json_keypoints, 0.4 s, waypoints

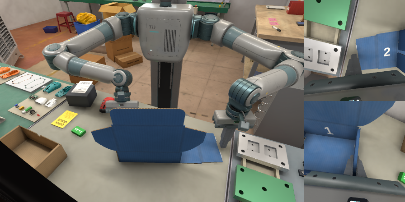R 662 -74 20, 53 10 -84, 18 -98 0, 9. L 605 332 25, 0 0 -100, 18 -98 0, 0. Base. Camera 1077 146 595, -76 -17 -63, -21 98 -1
{"right": {"points": [598.1, -86.2, 120.5, 659.2, -59.7, 19.6, 664.5, -88.4, 19.5]}, "left": {"points": [604.8, 332.4, 145.2, 606.3, 322.6, 25.2, 602.7, 342.3, 25.2]}, "base": [0.0, 0.0, 0.000]}

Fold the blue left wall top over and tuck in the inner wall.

{"right": {"points": [599.1, -86.4, 111.4, 659.5, -61.7, 9.8, 664.3, -87.9, 9.8]}, "left": {"points": [604.6, 322.9, 129.1, 606.1, 313.0, 9.1, 602.4, 332.9, 9.1]}, "base": [0.0, -0.1, 0.000]}
